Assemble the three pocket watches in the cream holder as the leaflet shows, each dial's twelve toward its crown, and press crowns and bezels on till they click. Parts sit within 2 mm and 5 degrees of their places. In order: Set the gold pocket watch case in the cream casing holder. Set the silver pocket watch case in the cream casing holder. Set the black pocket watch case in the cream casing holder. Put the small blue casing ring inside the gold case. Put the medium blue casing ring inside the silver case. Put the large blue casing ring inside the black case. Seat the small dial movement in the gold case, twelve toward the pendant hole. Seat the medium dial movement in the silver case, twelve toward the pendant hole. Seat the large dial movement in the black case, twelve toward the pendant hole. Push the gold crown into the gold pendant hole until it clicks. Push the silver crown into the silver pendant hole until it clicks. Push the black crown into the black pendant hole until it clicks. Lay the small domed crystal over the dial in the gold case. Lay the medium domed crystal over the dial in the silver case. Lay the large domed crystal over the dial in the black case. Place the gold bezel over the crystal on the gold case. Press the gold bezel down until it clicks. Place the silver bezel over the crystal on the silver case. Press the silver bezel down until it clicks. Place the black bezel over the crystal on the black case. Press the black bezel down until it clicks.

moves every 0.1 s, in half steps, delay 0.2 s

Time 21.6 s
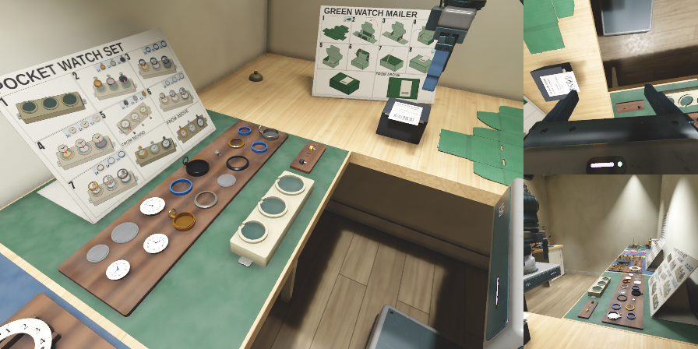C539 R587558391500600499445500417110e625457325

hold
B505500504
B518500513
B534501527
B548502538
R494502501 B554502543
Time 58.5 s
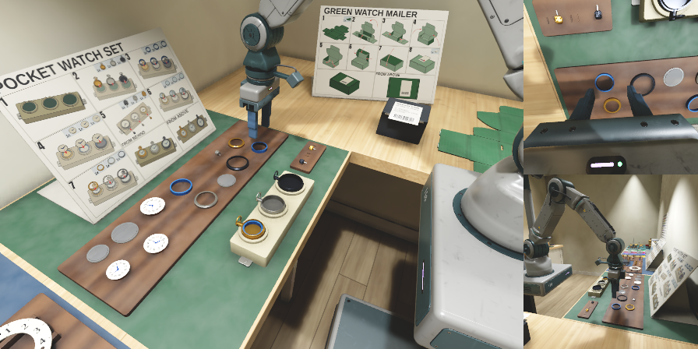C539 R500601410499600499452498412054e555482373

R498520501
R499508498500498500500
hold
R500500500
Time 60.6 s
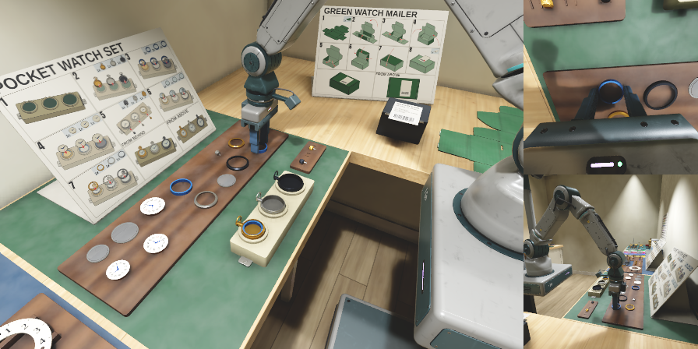C539 R500615412499600500453499412043e549490378

hold
R500490500
R502476499
R502452495
R502432486
R504430461
R507444433
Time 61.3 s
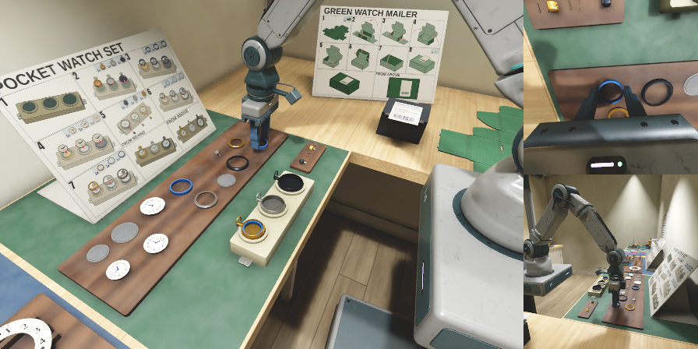C539 R501610412500600500453499411043e551488377

R509468410
R511488398499502498500
R513498395
R512500396e510474456
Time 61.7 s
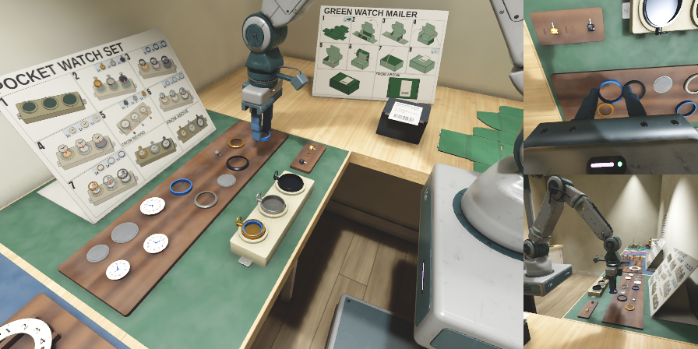C539 R502599403499600500454500411043e556478367

R511500394
R514500395498502501500
R513500393
R512500398
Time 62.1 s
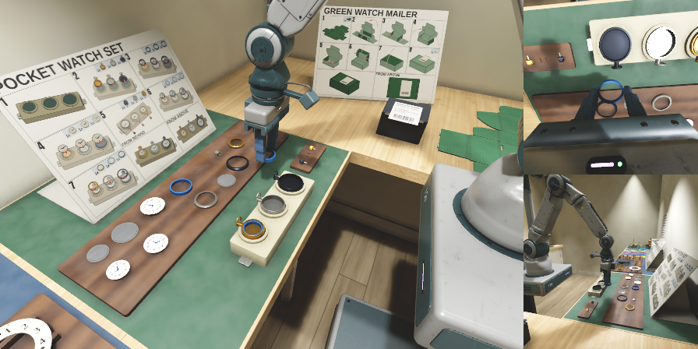C539 R504598381500600500453500412043e557472357

R508502413
R507506433
R504514461
R503520483
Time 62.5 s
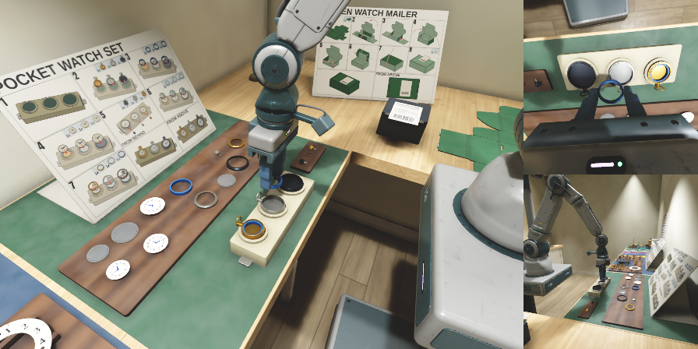C539 R507598358500600500452500412043e559469347

R501518497
R500512500
hold
hold
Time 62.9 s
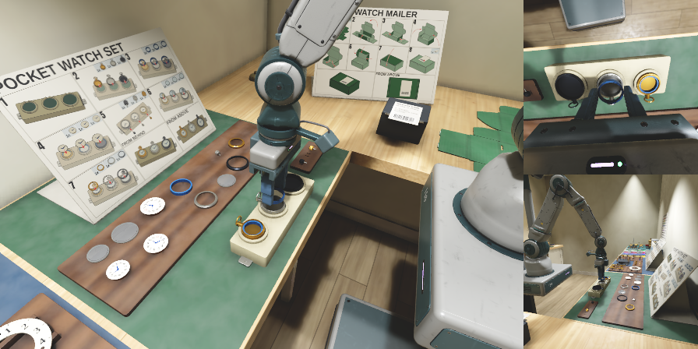C539 R507601352500600499452499412043e556470345

hold
R501508502495500489500
R501514502491500480500
R499518503491500484500
